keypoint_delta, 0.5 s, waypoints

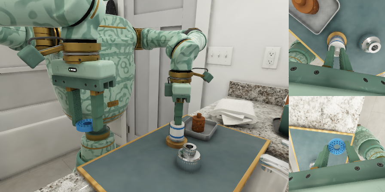R -112 151 331, 0 100 0, -91 0 41, 41. L 107 226 522, 0 100 0, -8 0 -100, 15. Base. Camera 323, 0 28 96, 100 -1 0

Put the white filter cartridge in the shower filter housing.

R500500500492500504510500496 L500490501499500478503499520 B500500500
